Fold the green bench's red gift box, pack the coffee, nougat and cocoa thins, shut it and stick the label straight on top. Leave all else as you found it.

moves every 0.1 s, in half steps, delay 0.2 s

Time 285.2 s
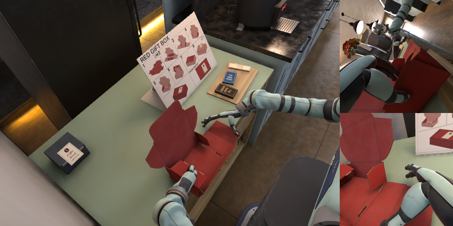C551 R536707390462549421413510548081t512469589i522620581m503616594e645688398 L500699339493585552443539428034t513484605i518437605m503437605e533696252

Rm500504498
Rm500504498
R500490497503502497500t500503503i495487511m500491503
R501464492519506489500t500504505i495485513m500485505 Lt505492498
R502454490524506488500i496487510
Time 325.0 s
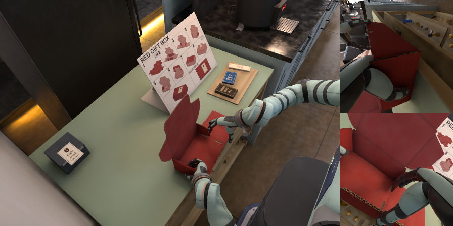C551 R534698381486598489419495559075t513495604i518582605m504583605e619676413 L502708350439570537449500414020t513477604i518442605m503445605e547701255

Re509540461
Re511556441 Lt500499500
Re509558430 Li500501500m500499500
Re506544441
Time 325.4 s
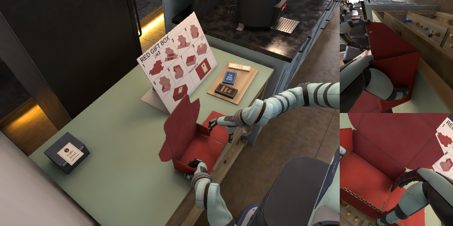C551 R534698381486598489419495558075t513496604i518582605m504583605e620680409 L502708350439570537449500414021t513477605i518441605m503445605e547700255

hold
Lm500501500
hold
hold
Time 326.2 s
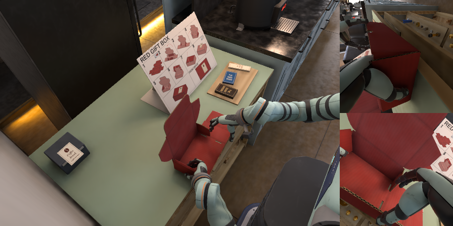C551 R536696382486598489419495559071t513498604i518581605m504581605e622689398 L502708350439570537449500414022t513478605i518442605m503445606e547700255

R507484549480484529500t500503500i500499500m500499500
R500500550474478537500t500512499i500493499m500496499e594486510
R495508551472478541500t500504500i500496500m500496500e585490500
R490512550470478543500t500508500i500494500m500496500
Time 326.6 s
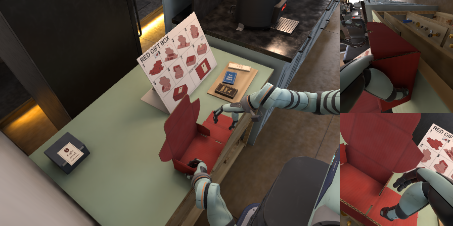C551 R538691390472593474415489552049t513509604i518570605m504571605e633685404 L502708350439570537449500414022t513478605i518442605m503445606e547700255

R473526546468476540500t501517497i500488498m500492499
R453540544464476535500t500501500i500499500m500499500e481490518
R443548547463478531500t500494500i500503500e441514497
R441546541465478529500m500502501
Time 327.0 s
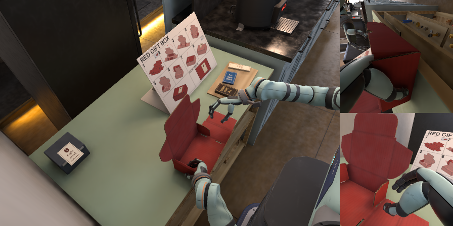C551 R533695400455572448412474539027t513522603i518560604m504565605e646681407 L502708350439570537449500414022t513478605i518442605m503445606e547700255

R447532508478486521500
R454522473
R467516463
R478510464
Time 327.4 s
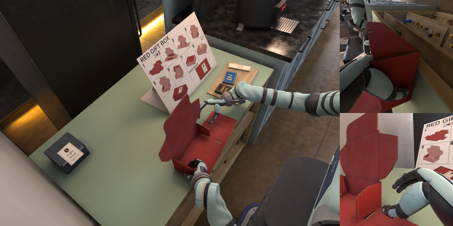C551 R520703405453551428412466534040t513513604i518565605m504566605e630686403 L502708350439570537448500414022t513478605i518442605m503445605e547700255

R482508466
R483508467
R484508469
R489506471
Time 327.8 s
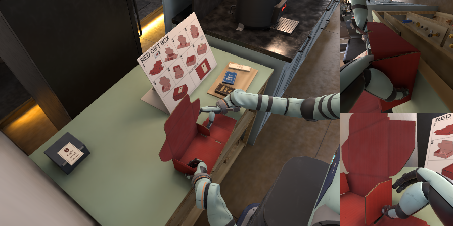C551 R515706397452551429412466534040t513513604i518565605m504566605e626688400 L502708350439570537449500414022t513478605i518442605m503445606e547700255

R491504474
R492506475t500500501
R494508484
R499510493
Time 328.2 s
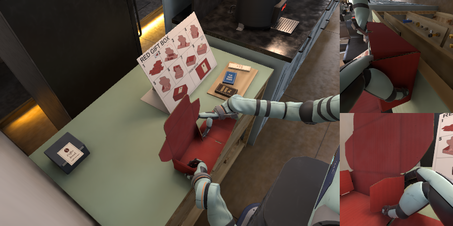C551 R512708391452552429412466534040t513513604i518565605m504566605e624690397 L502708350439570537449500414022t513478605i518442605m503445606e547700255

R501512494
R501514494t497499500
Rt494497500 L494498499e487498497
Rt492496500 L488496502e475496495
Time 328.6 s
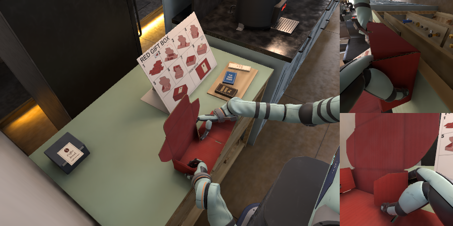C551 R512710390452551429412466534037t518516605i518565605m504566605e623691396 L502708350439570537449500414022t513478605i518442605m503445606e547700255

R499506496501500502500t490494500 L487496503e471494493
Rt489493500 L487496503t499499500e472492495
Rt488492500 L487494503
R500504497t487491500 L490494503
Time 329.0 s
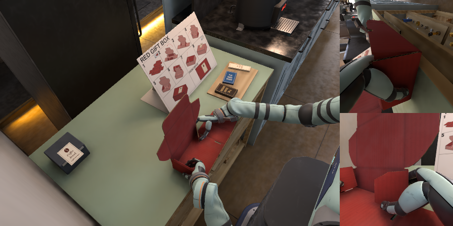C551 R512711390452551428412466534035t519518604i518565605m504566605e623691395 L500708350439570537448500414022t514478605i518442605m503445606e543700254

Rt486490500 L494494502
Rt485489499
Rt484488499
Rt483487499
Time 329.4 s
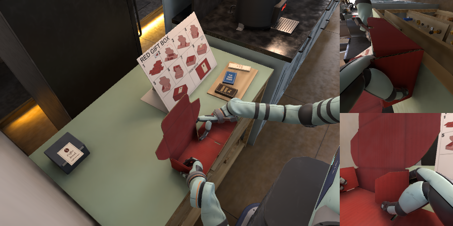C551 R512711390452551428412466535035t518518604i518565605m504566605e622691395 L498707351439569538448500414021t513477605i518442605m503444606e540699254

Rt482487499 L500498500498502501500
Rt482486498 L500500500498506501500i500501500m500501500
Rt481486498 L502500499500510500500t500501500i500499500m500499500
Rt480485498 L503500500t500502500i500498500m500498500
Rt480485498 L503502503t500503500i500497500m500497500
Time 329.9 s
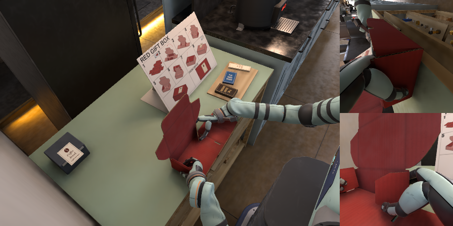C551 R511710389452550428413466535037t517517604i518565605m504566605e622691395 L498707351439569539446500416021t513477605i518442605m503445606e539698253

Rt479485497 L502500506t500503500i500497500m500497500
Rt479484497 L501498507t500506500i500495500m500493500
Rt478484497 L496498508500502500500t500507500i500494500
Rt486488499m500499500 L492498506
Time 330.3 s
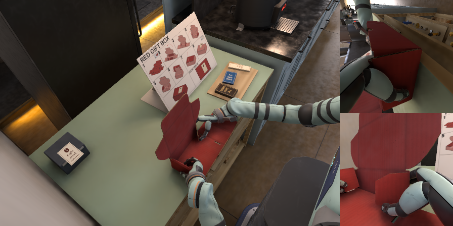C551 R511710389452550428413466535037t516516604i518565605m504566605e622691395 L499707351440569540444500417027t512480605i518438606m503442606e538698253

Rt495500500i500496500m500497499 L492498506t500505499i500497499
Rt497508499i500492499m500495499 L494498505
Rt496508499i500492499 L494498505t501501499
Rt494506499i500493499m500496499 L494498505t501495500i500502500m500502499
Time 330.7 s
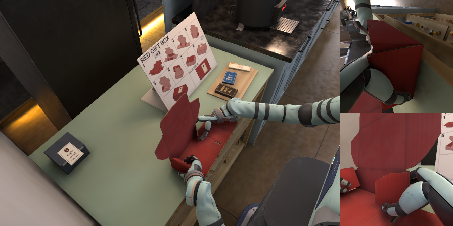C551 R511710389452550428412466535036t517516604i518565605m504565605e622691395 L497707353441569541443500418040t512487605i518432605m503436606e536698254

R503502497505500506500t494501500i500495500m500497500 Lt501487499i500507500m500505499
R505500496509500511500t494497500i500496500 Lt501479497i500513499m501507498
R505498496509500511500t493496501i500497500m500500501 Lt501480495i499515498m501507498
R505498496509500511500t493495501i500498500 Lt500489498i499508499m500503499
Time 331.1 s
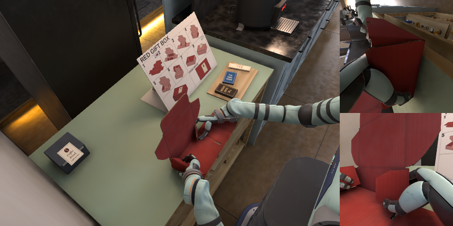C551 R512711390451551429413465534025t518523603i518561605m504560604e623691394 L496708354441569541443500418036t513484604i518433605m503438605e535697255

R505498496510500512500t494495501 Lt500492498m500502500
R503498495509500514500t494494501 Lt499496500i500502500m500500501
Ri501499500 Lt499498500i500501500
Rt495494501m500501500 Lt499499500i501500500m500499500
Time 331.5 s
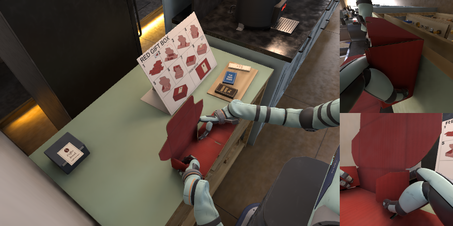C551 R512711390448551432416457532025t518523603i517561605m504560605e623693391 L496708353441569541443500418025t513478604i517438605m504442604e535697255

Lt499500500
Lt499501500i500499500m500499500
Rt495493501
Ri500499500 Lt499501500
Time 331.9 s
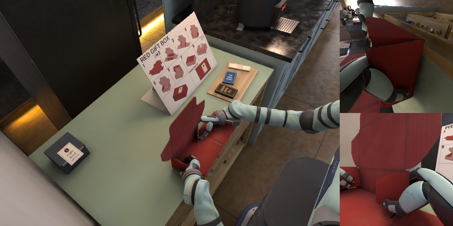C551 R512710389446550433418453531026t517522603i518561605m504560605e623694389 L496707354441569541443500418028t513480604i518437605m504441605e535697255

hold
L500498497t500499500i500502500
L498498494t501490498i500507499m500503499
L494498492t502481495i500513498m500506498
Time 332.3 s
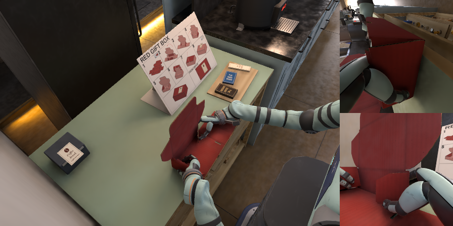C551 R512710389446550433418452531026t517522603i518561605m504561605e623694389 L496707354441569541443500418031t512482604i517436605m504440605e535697255

L494496492t503476492i500517496m500509498
L496496493m500508498
L496496493t502478492i499518495m500510497
L496496493t502478492i499518495
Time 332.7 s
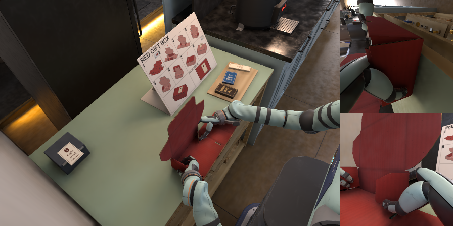C551 R512710389445550433418452531027t518521604i518561605m504561605e623694389 L495707353441570541443500418021t513475603i518439605m504443604e534697254

L496496493t502477491i499520494m500512496
L496496493t503476490
L499494493
hold
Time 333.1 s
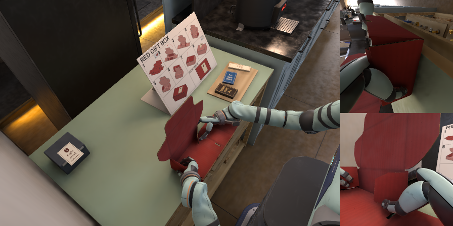C551 R512710389445550433418452531027t519521604i518561605m504561605e623694389 L495707352441570541443500418019t512474603i518441605m503443605e534697253

hold
L502496499
R503502500503500500500
hold
L500496497
hold
L500496497500502500500t502482493i499514496m501509497
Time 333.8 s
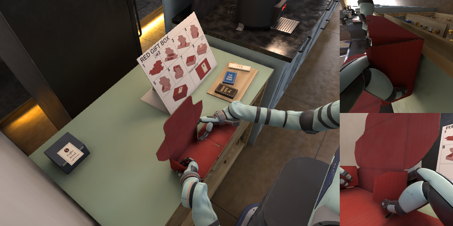C551 R512710389445551433418452531027t519521604i518561605m504561605e623694389 L495707351441570541443500418019t512474604i519441605m503444605e534697252

R503500500 L502496499500504500500t501494498i499505499m500503499
L503496500500504500500t500501500i500499500m500499500
L504496502t500501500i500499500
L505496503t500501500i500499500m500498500
L503498503t500501500i500499500m500498500
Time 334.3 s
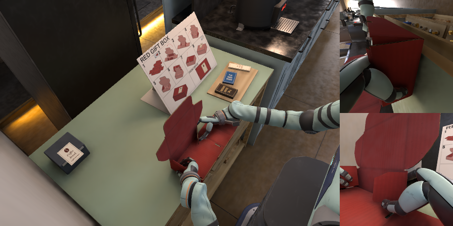C551 R512710389445551433418452531028t519521604i518561605m504561605e623694389 L495707351442570542441500419022t513476604i518439605m503443605e533696252

L503498503t499505500i500495500m500495500
R503502500503500503500 Lt499506500i500494500m500495500
R503502500505500506500 Lt499507500i500494500
R504502499505500506500 Lt500506500i499496500
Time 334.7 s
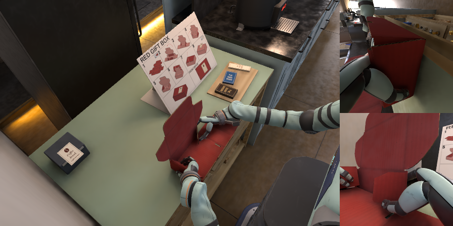C551 R512710389446551433418452531028t519521604i518561605m504561605e623694389 L495707352442570542441500419027t513479604i518437605m503441605e533696253

R504502499505500506500 L500500500
L500502500t501499500e505502503
L500506500t501491500i500505500m500502500e508504504
L500508500t501483497i500510499m500505499
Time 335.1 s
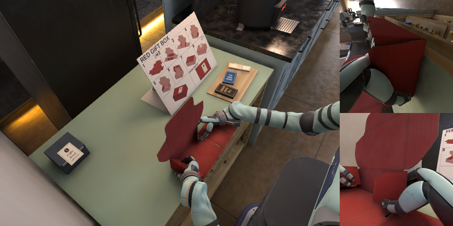C551 R512710389444550434419449530027t519521604i518561605m504561605e623695388 L495707352442570542441500419040t512487604i518430605m503437605e533696253

L500510500t501477494i500516498m500508498
L502510499t501485496i500511498
L503512500t500492499i500505500m500501500
L501512502t501497500i500501500m501499501
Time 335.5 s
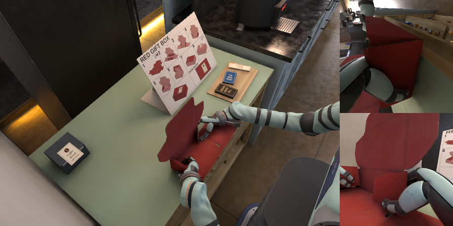C551 R512710389443550435420448529027t520521604i518561605m504561605e623695387 L495708352442570542441500419027t513478603i517436605m503440604e534697253

Lt502498500i500499500m501498501
Lt502500500i501499500m500498500
Lt502501500i501498500m500498500
Lt501502500
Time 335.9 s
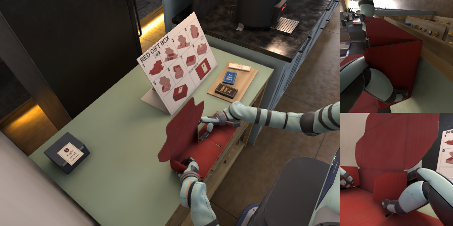C551 R512710389443550435420448529027t519521604i518561605m504561605e623695387 L495709352443571542441500419029t511479604i517436605m504440605e533696253

Li500499500m500499500
Lt501502500i500499500
Lm500499500
Li500499500
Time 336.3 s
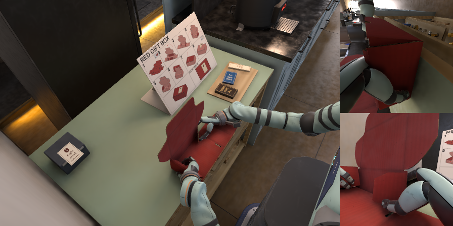C551 R512710389443550435420448529027t519521604i518561605m504561605e623695387 L495709352444572541441500419033t512482604i518433605m503438605e533696254

hold
Lt500496500i500502500m500501500
Lt500494500i500504500m500502500
L499504498t500497500i500502500m500501500
